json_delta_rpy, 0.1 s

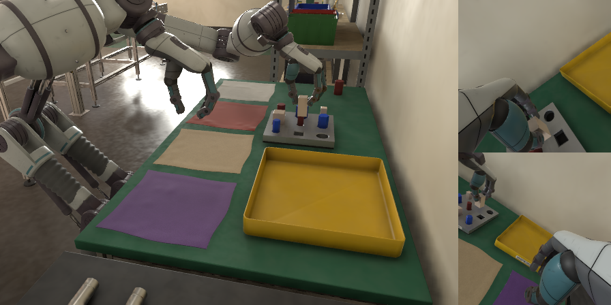R 578 -299 1011, 0 1 -100, 100 0 0, 33, tips 21 32 153, 30 84 154, 6 85 155. L 821 33 935, 2 1 -100, -100 6 -2, 23, tips 21 -36 154, 30 -80 154, 6 -79 154. Base. Camera 840 -1034 1303, -20 86 -47, 97 23 0

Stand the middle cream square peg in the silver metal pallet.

{"left": {"position": {"x": -0.4, "y": -5.6, "z": -9.8}, "grip": 0.07}}
